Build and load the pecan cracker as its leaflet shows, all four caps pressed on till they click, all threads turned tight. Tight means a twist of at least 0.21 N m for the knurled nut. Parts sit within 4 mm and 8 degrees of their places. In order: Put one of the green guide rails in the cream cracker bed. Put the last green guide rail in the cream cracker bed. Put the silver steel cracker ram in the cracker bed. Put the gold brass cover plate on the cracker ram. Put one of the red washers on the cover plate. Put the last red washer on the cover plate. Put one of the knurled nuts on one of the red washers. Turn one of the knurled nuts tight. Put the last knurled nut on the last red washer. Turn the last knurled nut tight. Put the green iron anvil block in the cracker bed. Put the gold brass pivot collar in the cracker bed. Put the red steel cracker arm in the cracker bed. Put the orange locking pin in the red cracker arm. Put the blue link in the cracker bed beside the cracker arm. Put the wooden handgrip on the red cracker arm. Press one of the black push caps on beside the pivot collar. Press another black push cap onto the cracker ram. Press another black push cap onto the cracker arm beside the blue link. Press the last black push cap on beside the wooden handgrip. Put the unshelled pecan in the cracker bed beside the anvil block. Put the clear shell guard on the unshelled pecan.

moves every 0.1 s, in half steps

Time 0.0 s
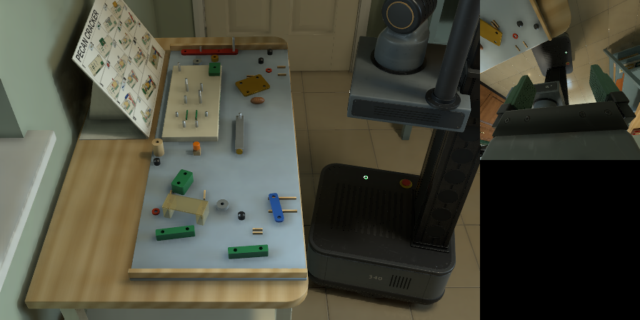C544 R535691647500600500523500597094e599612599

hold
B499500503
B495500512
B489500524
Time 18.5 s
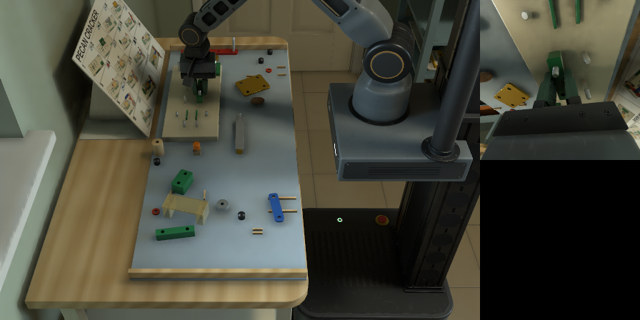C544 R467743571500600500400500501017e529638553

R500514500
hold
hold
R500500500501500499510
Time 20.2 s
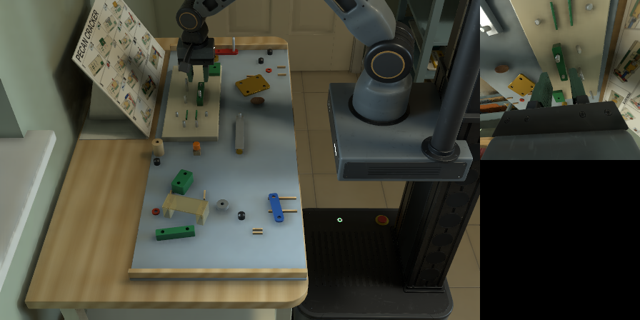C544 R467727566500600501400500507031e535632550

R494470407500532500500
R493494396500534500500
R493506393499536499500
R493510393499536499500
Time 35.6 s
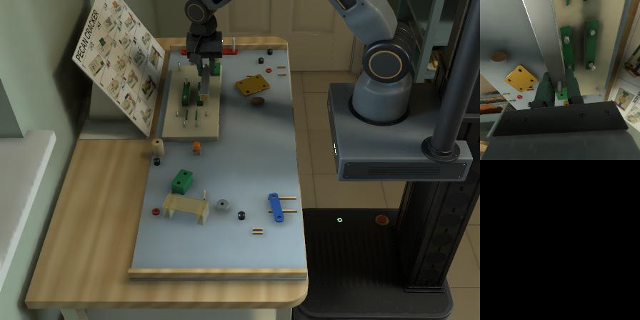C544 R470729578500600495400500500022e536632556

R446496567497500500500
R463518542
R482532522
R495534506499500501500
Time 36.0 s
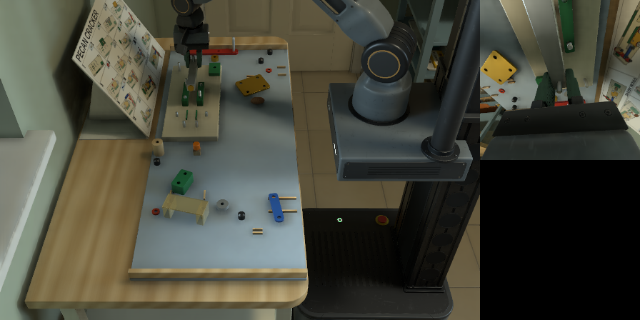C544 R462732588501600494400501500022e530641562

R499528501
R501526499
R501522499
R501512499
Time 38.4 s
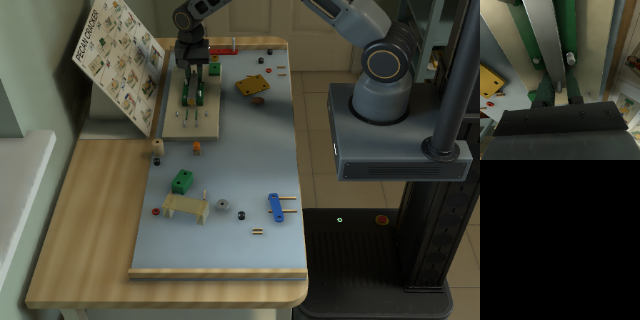C544 R462744589500600494400500500022e526647563

R500506497507500501500
R499502499506500500500
R500502500
R501498499500500500500
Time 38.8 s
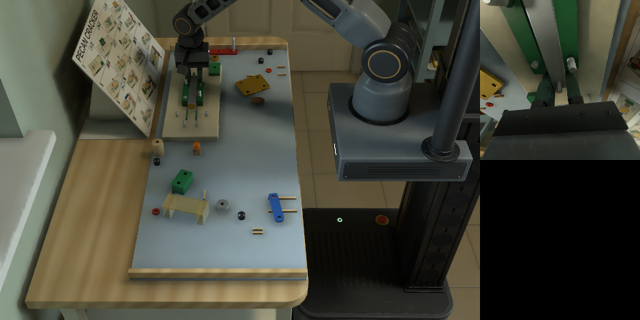C544 R462745588500600499400500500022e526647562

hold
hold
R500500500500500500510
R500500500500500500508
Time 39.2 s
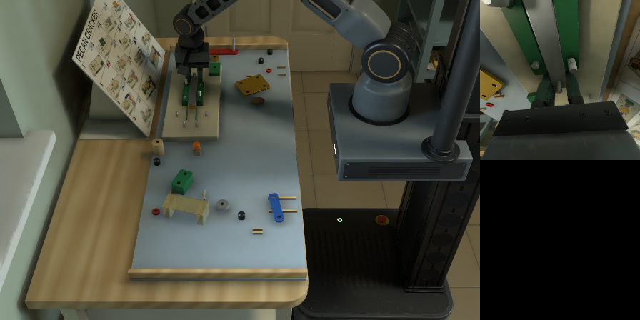C544 R462745588500600500400500500022e526647562

hold
hold
hold
hold
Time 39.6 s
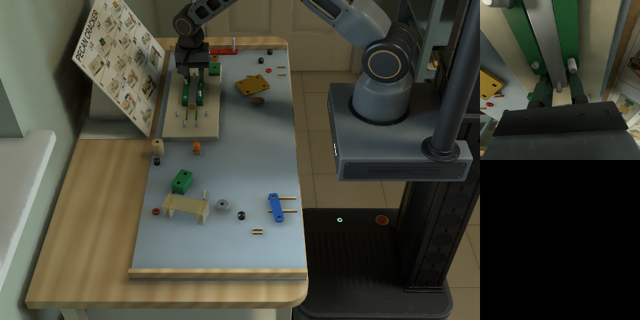C544 R462745588500600500400500501030e526647562

hold
hold
R500480500
R501458501500500500540
R504434501500504500540
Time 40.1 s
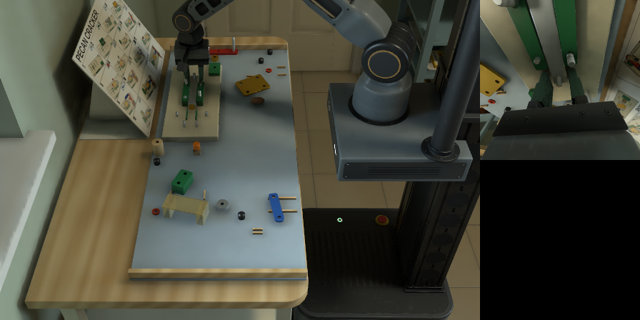C544 R462741588500600499400500501030e527645562

R514428499500510500540
R542446498500532503540
R575478499500554506539
R592506501502564507500
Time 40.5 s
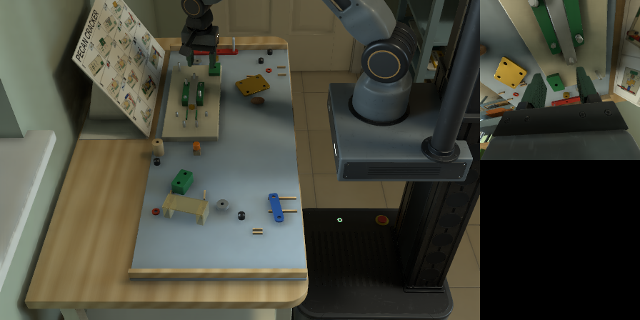C544 R470731588497600500403497522057e536634560

R595524501503568506500
R596534499504568504500
R595536501504568504500
R591534500504564504500
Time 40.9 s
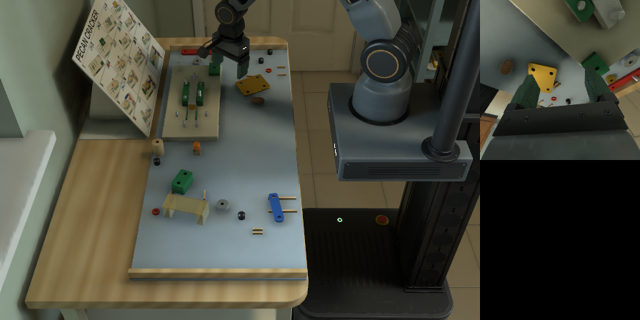C544 R490737588494600505425492566078e545626559

R582534500503558503500
R561534499503542503500
R540532501503528500500
R520520499501514499500
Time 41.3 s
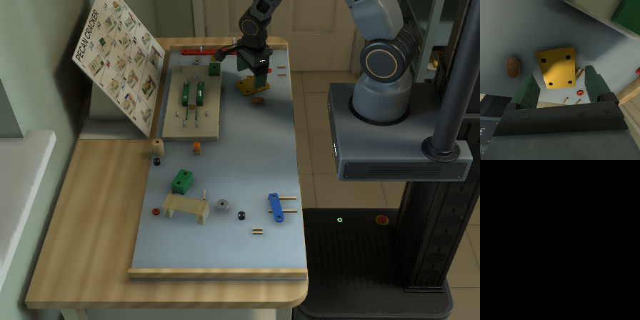C544 R504744588494599509451489586078e548625559

hold
hold
R500498500500500500500
hold
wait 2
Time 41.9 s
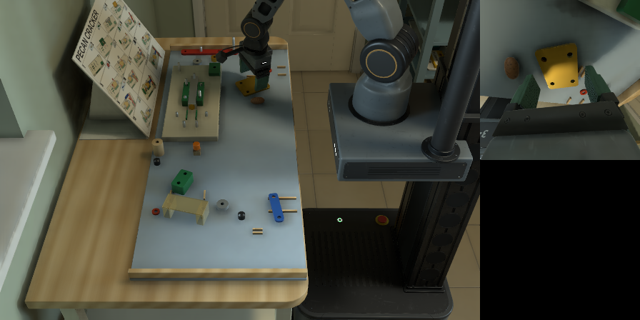C544 R505745588494599509453489587078e548625560

R497510503
R496518504501500501500
R497518503
R500514500
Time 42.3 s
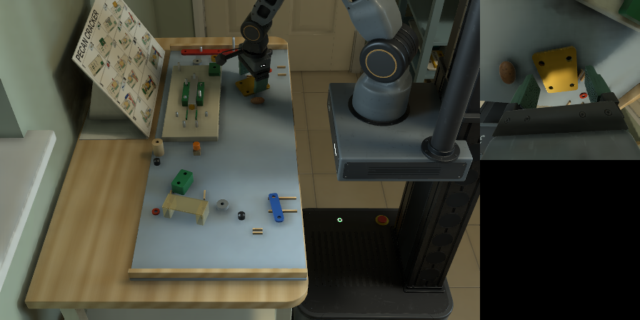C544 R504748589494599510453488587078e546627561

R501514499
R500514500
R500508500
hold
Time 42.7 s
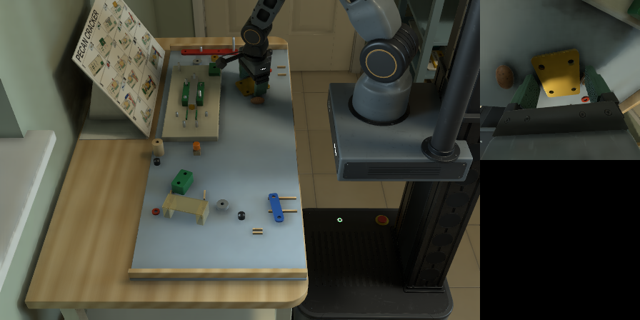C544 R504750588494599510453488587078e545628562

hold
R500500500500500500460
R500500500500500500460
R500500500500500500460
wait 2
R500500500500500500460
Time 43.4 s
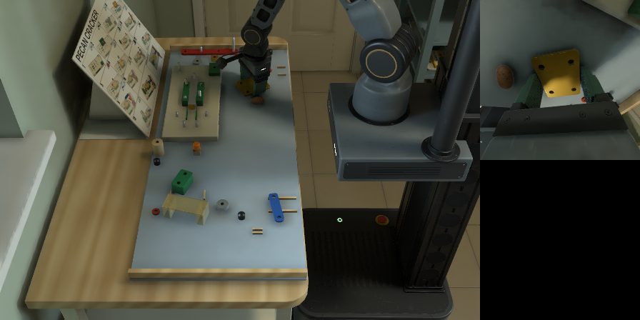C544 R504750588494599510453488587064e545628562

R500500500500500500460
R500500500500500500490
R500500500500500500490
R500500500500500500490
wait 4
R500480500
R497460500500498500500
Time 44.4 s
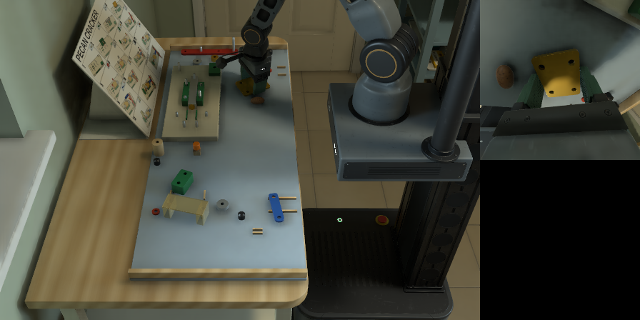C544 R504749588494599510453488587063e545627561

R481440494499488499500
R463436484499474499500
R437442474497456497500
R421456467496444496500
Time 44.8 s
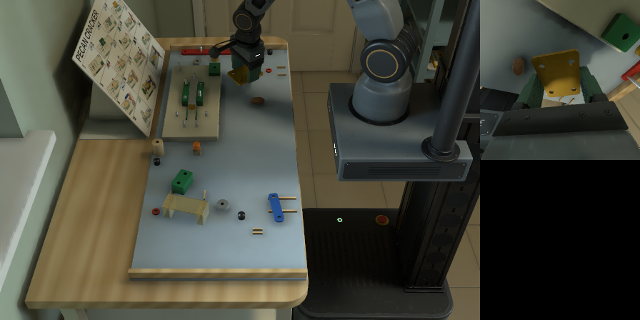C544 R497737585494599508437490577063e549623556

R412468465494438495500
R411476464494436495500
R411478464497436494500
R412480465498438496500
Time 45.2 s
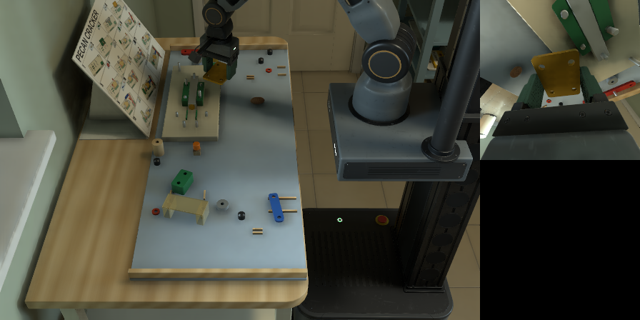C544 R479731578496600502409496542063e541628554

R420486466498442496500
R430496470498448496500
R447510478498462496500
R468522487500476497500
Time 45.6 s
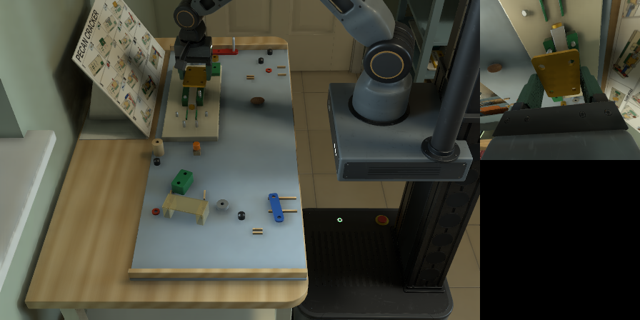C544 R464730572500600500400500506063e532635552

R486516495500488500500
hold
R500498500
hold
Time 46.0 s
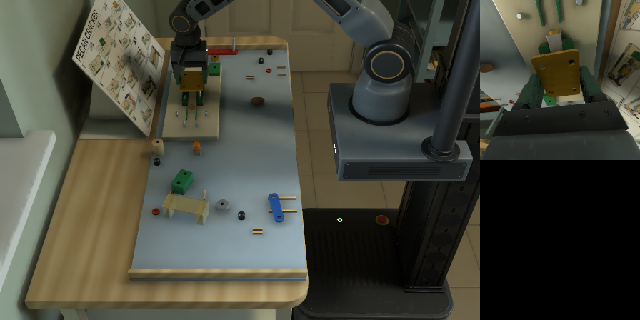C544 R462733571500600500400500500063e530637552

hold
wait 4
R500502500
R500506500497500500500
R500510500
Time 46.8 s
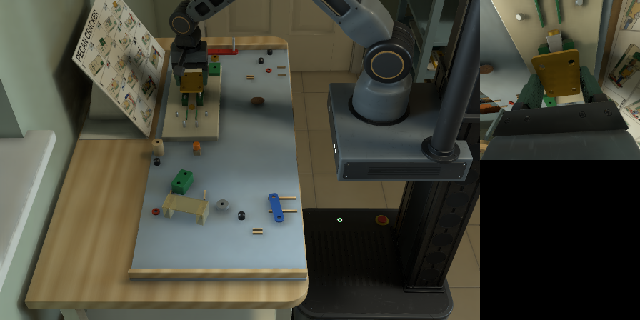C544 R462734571500600499400500501063e530637553

R501512501
R501516501
R500518500
R500520500
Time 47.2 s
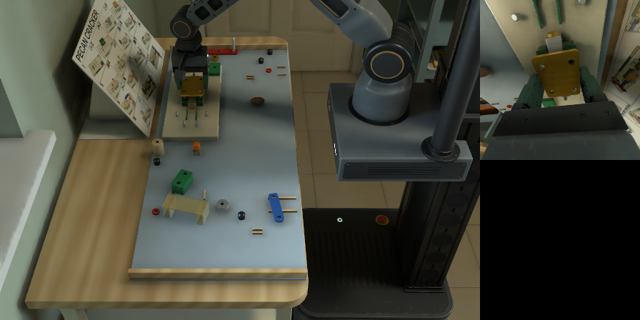C544 R462738571500600499400500500063e529639553

R500518500
R500516500
R500510500
R500510500
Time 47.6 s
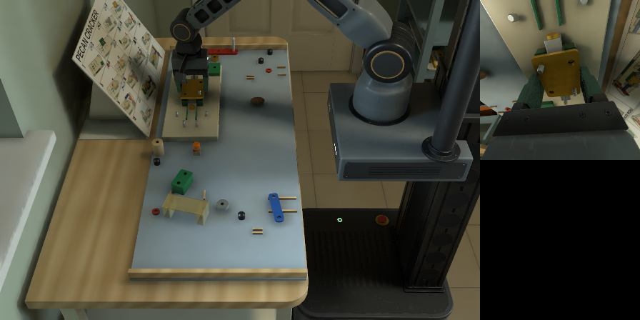C544 R462740571500600498400500500064e528640554

hold
hold
R501504501
R500494503
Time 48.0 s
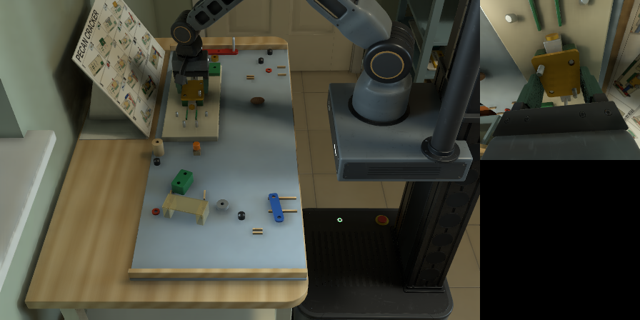C544 R462740571500600499400500500064e527641553

R499492501
R497496500
R499498499
R501498499
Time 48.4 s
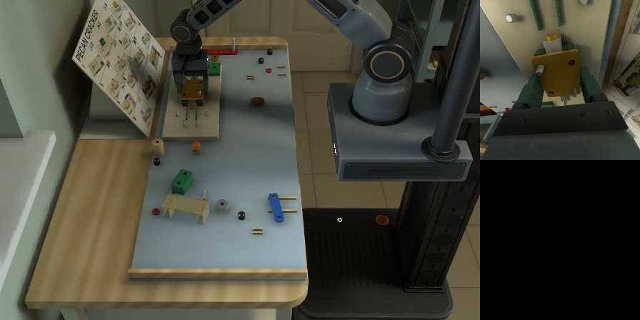C544 R462740571500600499400500500063e527640553

hold
R503498500
R501500501
R500500503
